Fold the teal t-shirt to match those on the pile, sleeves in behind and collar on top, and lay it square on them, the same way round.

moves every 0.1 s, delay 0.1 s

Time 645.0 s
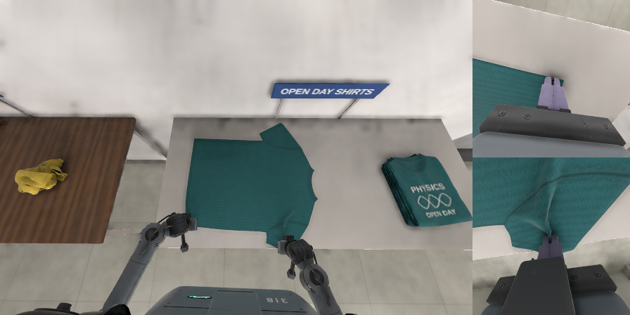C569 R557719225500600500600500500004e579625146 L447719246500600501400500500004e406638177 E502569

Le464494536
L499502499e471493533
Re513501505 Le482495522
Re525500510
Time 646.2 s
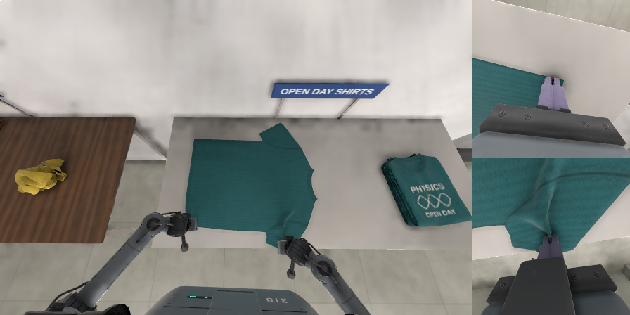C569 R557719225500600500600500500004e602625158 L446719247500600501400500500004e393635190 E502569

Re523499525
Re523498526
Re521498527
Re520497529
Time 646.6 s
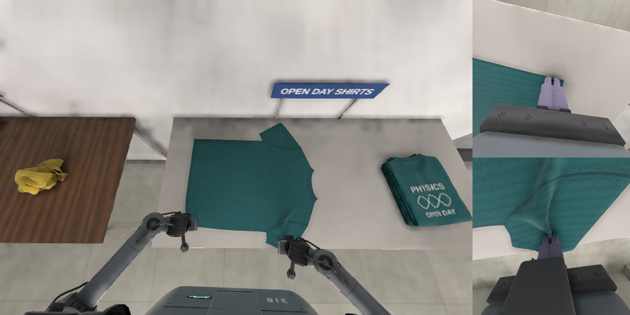C569 R557719225500600500600500500004e615624172 L446719247500600501400500500004e393635190 E502569

Re518497529
Re516496529
Re515496530
Re513496530
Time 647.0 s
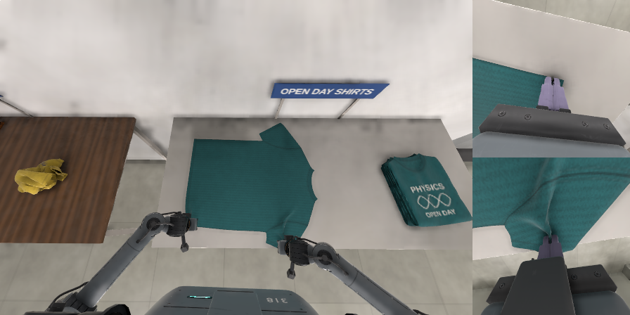C569 R557719225500600500600500500004e621623181 L446719247500600501400500500004e393635190 E502569

Re511496529
Re509496528
Re508495527
Re507495527
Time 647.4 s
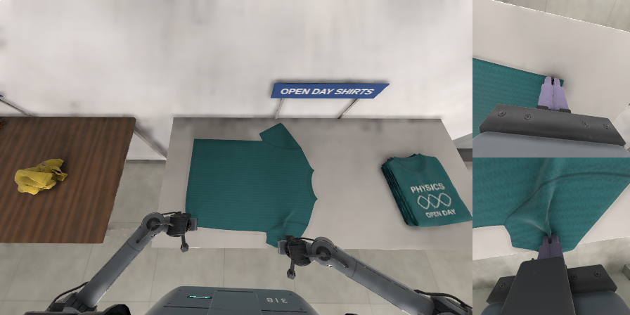C569 R557719225500600500600500500004e627620196 L446719247500600501400500500004e393635190 E502569

Re505495527
Re504495526
Re503495525
Re502496525
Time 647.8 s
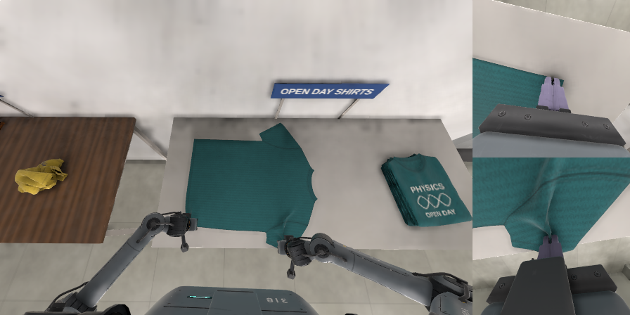C569 R557719225500600500600500500004e630618208 L446719247500600501400500500004e393635190 E502569

Re501496525
R501501499e500496521 L500501499499500500500
R501496500498500500500e500497512 L500499499498500500500
R501491501 L500497500
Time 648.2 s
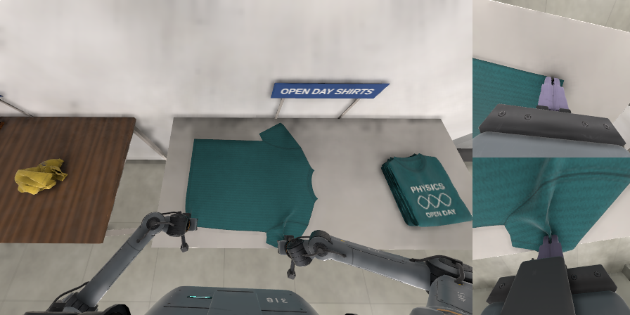C569 R557718225500600499600500500004e630616216 L446719246501600499400501501004e394636190 E502569

R501488503498500500500 L500495502498499501500
R500486505498500500500 L500493503498500500500e512509507
R500485506498500499500 L501492504498500500500e501504519
R499485507498500500500 L503491507498500500500e487498536
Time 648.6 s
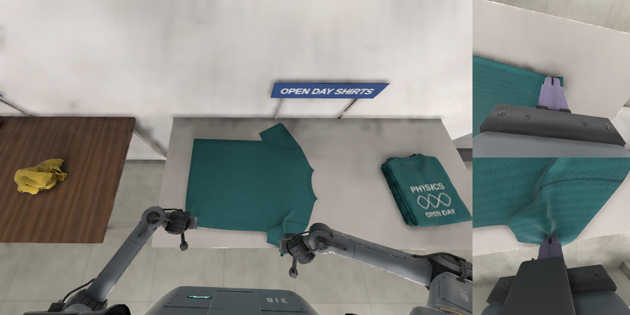C569 R557712227500600496600500500004e630615218 L447715247501600497400501500004e397639193 E502569

R500484509497500500500 L505491509498501499500e470486558
R501483512497500500500 L499493505497500500500e463476565
R499483514497500500500e495499520 L493492504496499501500e475477552
R500483514497500499500e495496523 L496491505496499500500e488483539
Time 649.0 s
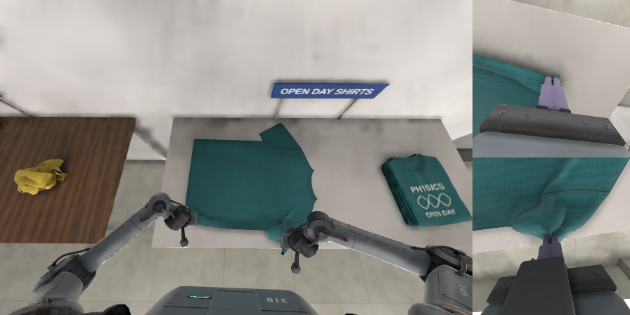C569 R557704232500600492600500500004e629615224 L446712250500600493400500500004e385631217 E502569

R502482516497500499500e496494524 L500491507496500500500e494486536
R502482519496500500500e497491527 L500492510496500500500e495485535
R501483522496500500500e496490526 L500491512496500500500e497485534
R500484523497500500500e496490524 L499491513496500500500e499485532
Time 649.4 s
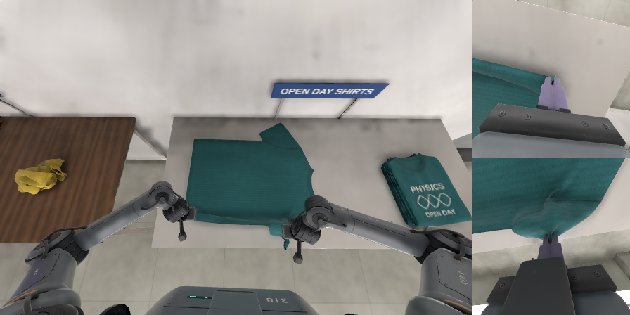C569 R558696240500599487600500500004e627611235 L446708255500599488400500500004e382625233 E502569

R501485524497500500500e495488524 L500492513496500500500e500485529
R501487527496500500500e495485526 L500493514497500501500e502486526
R501489529496500500500e494483526 L500494515497500501500e504487524
R501490530496500500500e494483525 L501495516496500500500e504489522
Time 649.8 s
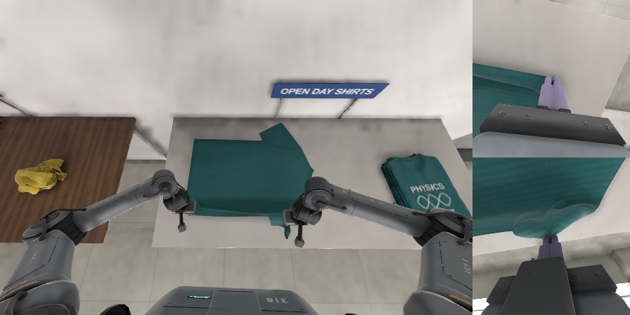C569 R558690252500598482600500500004e625605246 L446705261500598483400500500004e383618245 E502569

R500492530496500500500e492482525 L501496516496500500500e505490521
R501495531497500500500e491481525 L500497516496500500500e506491520
R501498531497500500500e490481525 L500498516496500500500e507491519
R501500530496500500500e488482524 L501499516496500500500e508491518
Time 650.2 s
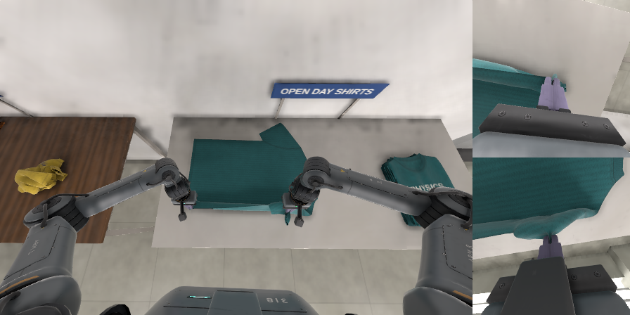C569 R558688264500597477600500500004e623598254 L446703267500597477400500500004e385615252 E502569

R500502530497500500500e485483523 L501500516497500500500e509490518
R501504529497500500500e484484523 L500502516497500500500e509490517
R501507528497500500500e482485522 L500503515497500500500e510491517
R501509527497500500500e480487521 L500504514497500500500e511492517
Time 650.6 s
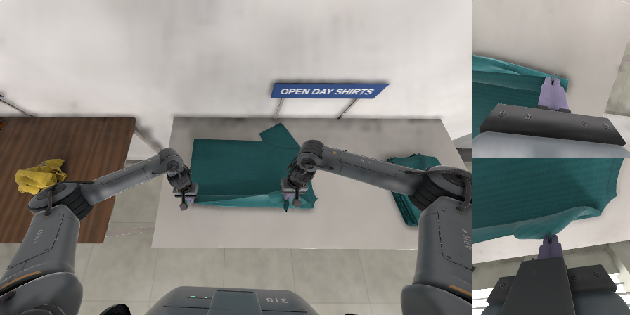C569 R558689277500596472600500500004e616591265 L447704274500596472400500500004e388611260 E502569

R501511525497500500500e479491519 L500505513497500500500e511492516
R501512523497500500500e479496516 L500506511497500500500e512494514
R501513520497500500500e480502513 L500506510497500501500e512496512
R500514518497500500500 L501506510497500500500e512498511
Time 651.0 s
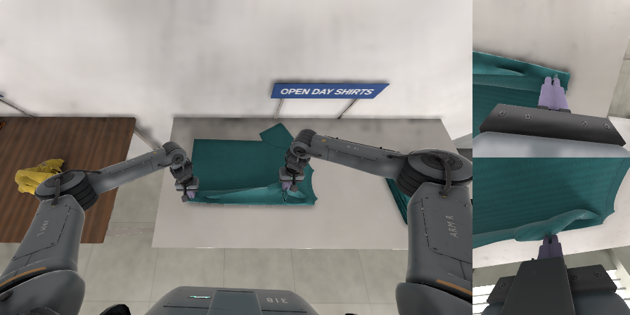C569 R559694288500594467600500500004e607587273 L447706280500594467400500500004e393607266 E502569

R500515516497500500500 L500507508497500500500e512498510
R500515514498500500500 L499507507497500500500e512498509
R501516511498500500500 L500507506497500500500e512499508
R501516510498500499500 L501507506e511499508
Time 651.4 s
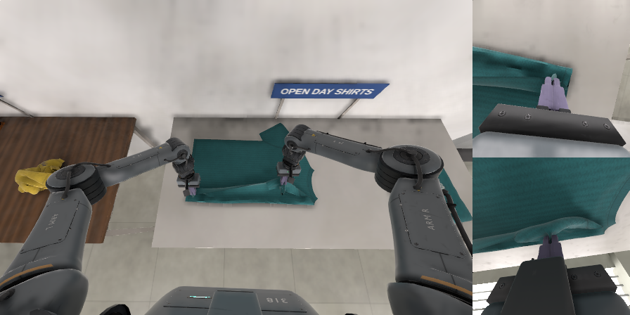C569 R559702296500593462600500500004e596591278 L447710284500592462400500500004e400606272 E502569

R500515509498500499500 L500507505498500501500e511499507
R500514507498500500500 L499507504498500501500e511500506
R501513505498500500500 L500507503498500500500e510500505
R501513504 L500507501498500500500e509499505
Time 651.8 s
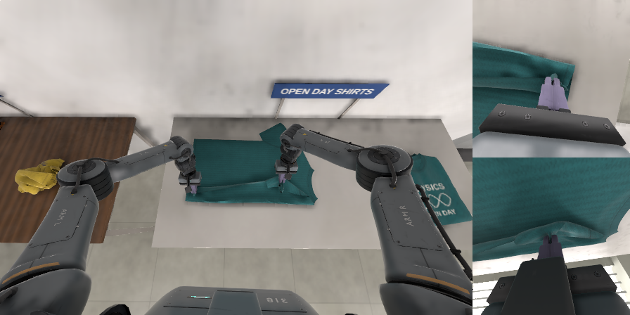C569 R559708299500591459600500500004e589595279 L447712286499591459400500500004e404606274 E502569

R500512503499500500500 L500506501498500500500e508499504
R500509502 L500504501e506499504
hold
R500501501
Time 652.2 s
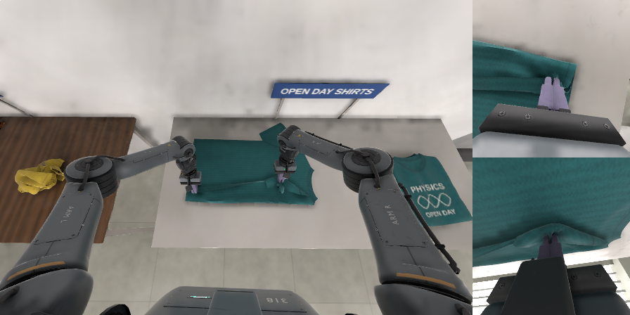C569 R559712300500591458600500500004e583599280 L447714286500590457400500500004e407605276 E502569

hold
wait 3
R500500499
R500500498499500500500 L500501498 B502500500
R500500497 L500501497 B503500500
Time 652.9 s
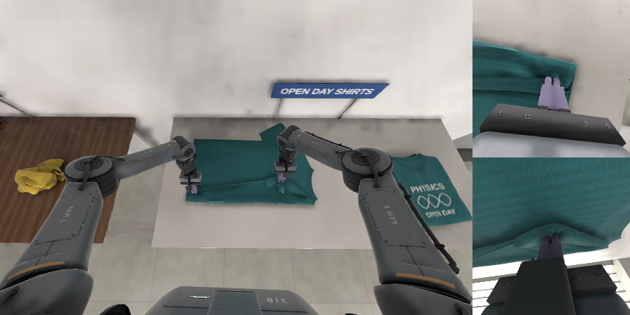C569 R559712300500591458600499500004e582599280 L447714286500590457400500500004e407605276 E502569

R500500497 L499500497 B504500500
R500500495 L500500495 B505500500
R500500494 L500500494 B506500500
R500500493 L499500493 B507500500
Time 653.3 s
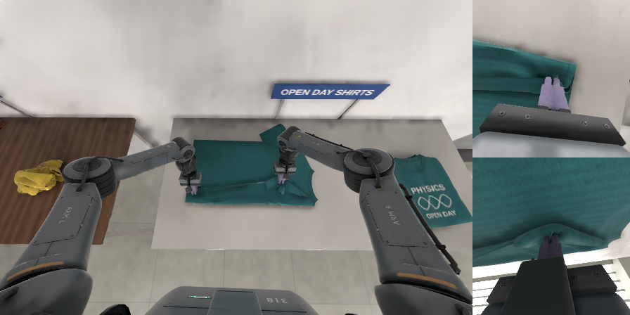C569 R559712298500590457600499500004e584599280 L447715284500590457400500500004e406606276 E502569

R499500492 L499500492 B507500500
R500500491 L500500492 B508500500
R500500490 L500500490 B509500500
R500500490 L500500490 B510500500
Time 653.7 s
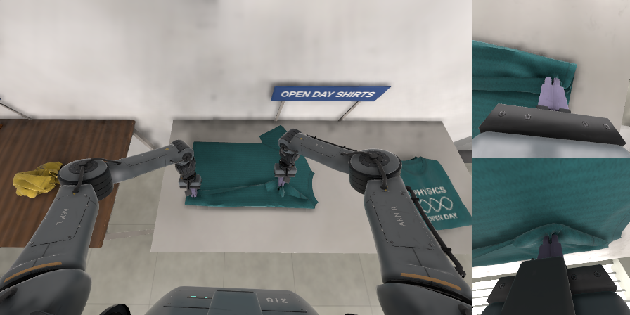C569 R559712294500590457600500500004e588599279 L447714280500591457400500500004e403606274 E502569

R499500489 L499500489 B511500500
R499500488 L499501488 B512500500
R500500488 L499501487 B513500500
R500500487 L500500487 B513500500
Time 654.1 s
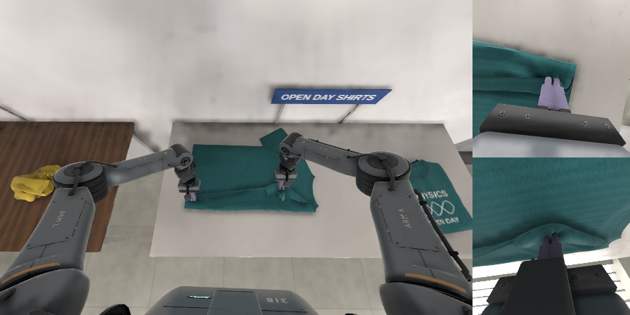C569 R559712290500590457600499500004e591599277 L446715276500590457400500500004e401606272 E502569

R500500486 L499500487 B513500500
R500500485 L499500485 B514500500
R500500486 L500500484 B515500500
R499499486 L500500485 B515500500
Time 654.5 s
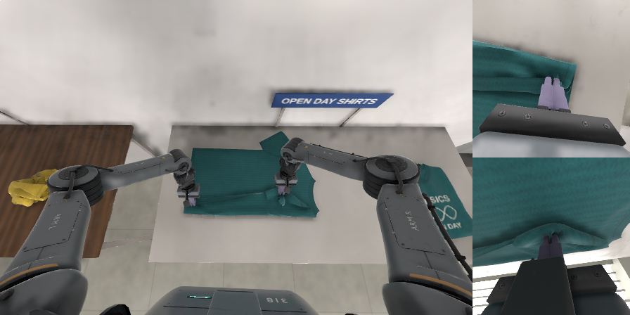C569 R559712282500590457600499500004e597599275 L446714269500590457400500500004e397607270 E502569

R499499485 L499500485 B516500500
R500500483 L499501484 B516500500
R500501484e508498496 L499501484 B516500500
R500500483 L500500483 B516500500
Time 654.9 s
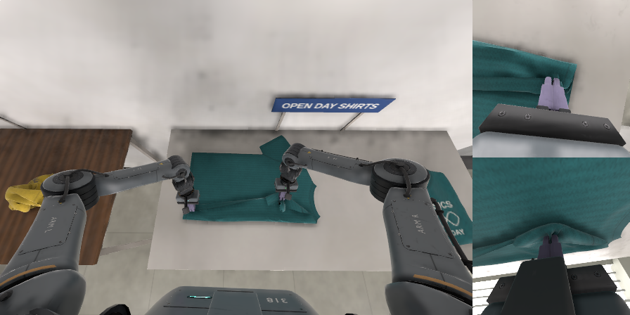C569 R558712276500590457600500500004e601599273 L446715262500591457400500500004e394608267 E502569

R499500483 L499500483e495499496 B517500500
R499500483 L499500483 B517500500
R500500483 L499500484 B517500500
R500500483 L499501482 B516500500
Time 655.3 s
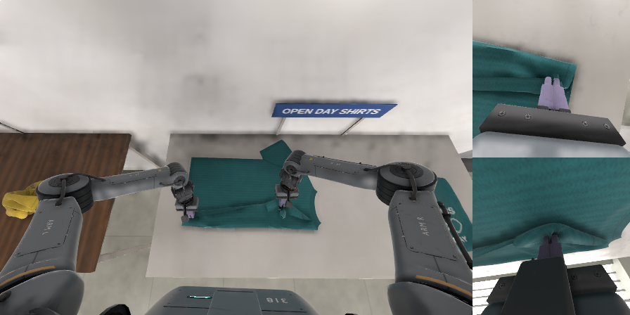C569 R558712268500590457600499500004e605600271 L446715254500591457400500500004e391608265 E502569

R500500483 L499500483 B516500500
R499500484 L499500483 B517500500
R499500484 L500500484 B517500500
R500500484 L500500484 B516500500
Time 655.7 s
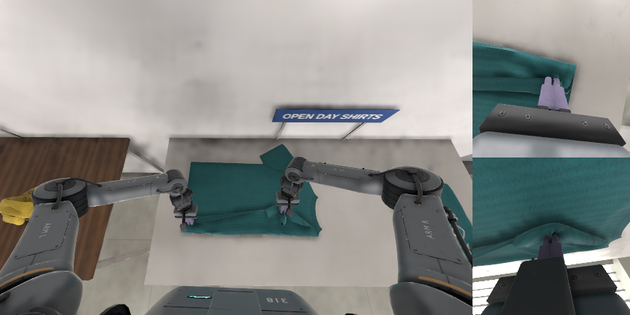C569 R558712261500590457600500500004e608601268 L446715247500590457400500500004e389609262 E502569

R500500483 L499501484 B515500500
R500500485 L499501485 B515500500
R499500486 L500500485 B515500500
R500500486 L500500486 B514500500
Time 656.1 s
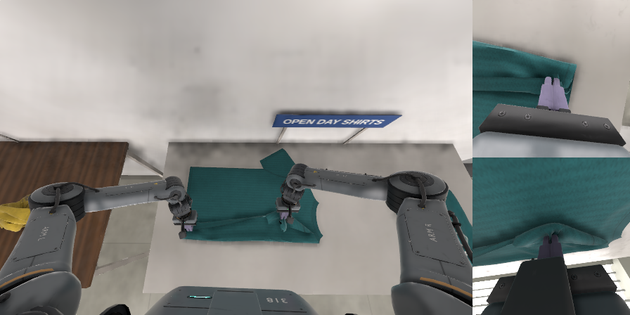C569 R558712254500590457600499500004e610602266 L445715240500590457400500500004e387610259 E502569

R499500485 L499500486 B514500500
R500500486e503500498 L499500486 B513500500
R500500488e503499499 L499500487e498500499 B513500500
R500500489 L500500488 B512500500
